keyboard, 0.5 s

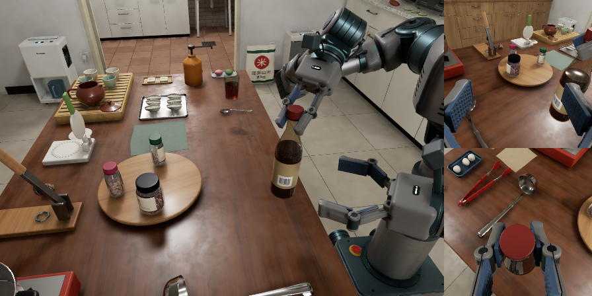R 130 307 493, -51 62 -59, -76 0 65, 28. L 162 321 339, -84 12 52, 52 -5 85, 96. Camera 630, -1 60 80, 100 1 0

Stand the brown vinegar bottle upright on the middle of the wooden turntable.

R> a106 r24 w44 e10 x28
